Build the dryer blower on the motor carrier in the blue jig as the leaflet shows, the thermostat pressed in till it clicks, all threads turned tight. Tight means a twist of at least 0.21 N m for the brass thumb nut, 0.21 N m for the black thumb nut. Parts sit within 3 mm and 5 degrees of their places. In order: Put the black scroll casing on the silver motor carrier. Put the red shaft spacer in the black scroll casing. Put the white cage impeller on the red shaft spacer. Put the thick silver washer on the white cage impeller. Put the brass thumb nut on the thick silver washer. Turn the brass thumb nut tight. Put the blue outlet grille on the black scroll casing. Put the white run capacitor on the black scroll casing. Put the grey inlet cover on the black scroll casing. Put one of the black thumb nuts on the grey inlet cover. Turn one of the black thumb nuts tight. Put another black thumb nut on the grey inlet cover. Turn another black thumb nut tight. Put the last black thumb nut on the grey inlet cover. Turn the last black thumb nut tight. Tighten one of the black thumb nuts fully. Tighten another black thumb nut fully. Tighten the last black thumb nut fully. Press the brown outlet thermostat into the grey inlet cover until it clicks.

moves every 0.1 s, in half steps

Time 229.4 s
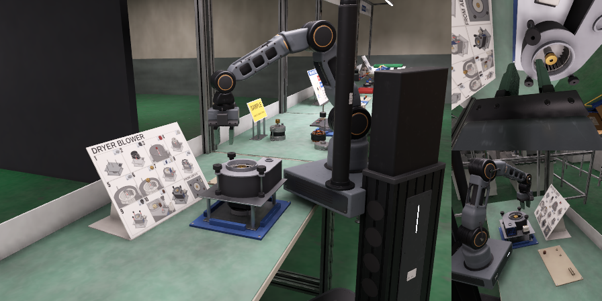C515 R498580566500600500599500487033e574497581

R524524598500522500500
R524522598500520500500
R524522598502520499500
R524524598502522499500
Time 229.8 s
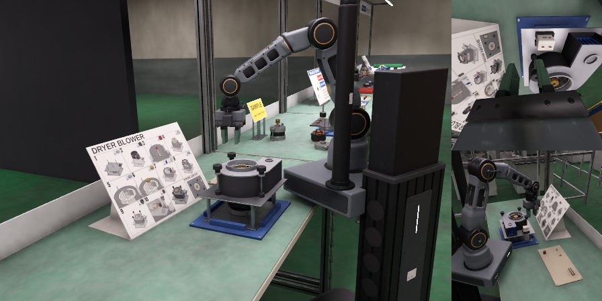C515 R503585587500600500596500471033e578495588

R523526596500522500500
R523528596500520500500
R522536594502518499500
R520546589502518499500
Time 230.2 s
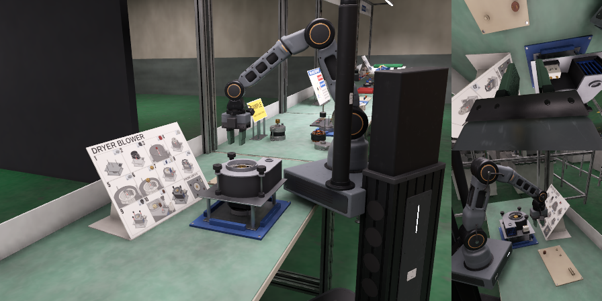C515 R509592608500600499590499457033e578495594

R518556577502516499500
R515566565502514499500
R511574549502512499500
R508576536501508502500
